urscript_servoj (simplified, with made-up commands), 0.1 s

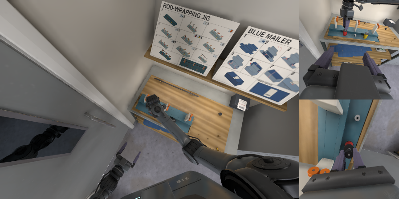R joints 5 -3 -21 83 18 -88 -68, 439 -107 107, 0 0 -100, -95 31 0, 26. L joints -52 31 -15 120 -16 4 -2, 201 104 201, 60 -68 -42, -75 -66 0, 94. Torso joints 650. Base. Camera 213 -17 957, 34 -11 -93, -31 -95 0
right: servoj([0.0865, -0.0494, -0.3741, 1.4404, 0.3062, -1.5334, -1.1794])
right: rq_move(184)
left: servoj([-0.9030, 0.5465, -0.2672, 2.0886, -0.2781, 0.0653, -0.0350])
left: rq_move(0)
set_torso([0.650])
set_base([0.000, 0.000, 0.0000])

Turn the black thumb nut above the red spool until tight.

right: servoj([0.0877, -0.0494, -0.3762, 1.4392, 0.3126, -1.5337, -1.1708])
right: rq_move(152)
set_base([0.000, 0.000, 0.0002])
